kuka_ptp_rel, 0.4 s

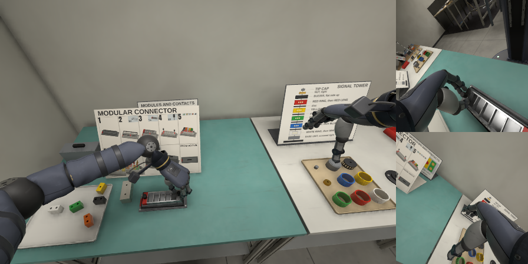R joints 19 123 -17 132 93 -43 41, 408 -365 337, 0 0 -100, 100 0 0, 96, tips 15 -12 123, 21 106 124, 4 106 125, -13 107 122, -28 104 102. L joints 63 29 -83 87 101 -68 -71, 447 34 58, 0 1 -100, 50 87 1, 19, tips 15 -30 124, 24 -64 126, 7 -64 125, -10 -40 64, -21 -39 59. Torso joints 737. Base. Head -6 43. Camera 133 -9 654, 73 -7 -68, -10 -99 0

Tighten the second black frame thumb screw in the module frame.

R: PTP_REL {A1 -0.09, A2 -0.04, A3 0.04, A4 -0.07, A5 0.00, A6 0.01, A7 -0.03}
L: PTP_REL {A1 -3.56, A2 8.21, A3 -0.89, A4 16.16, A5 -28.63, A6 17.27, A7 52.85}
L: GRIP(18.9)
L: SET_ring({ring_x 0.0, ring_y 0.1, ring_z 1.1})
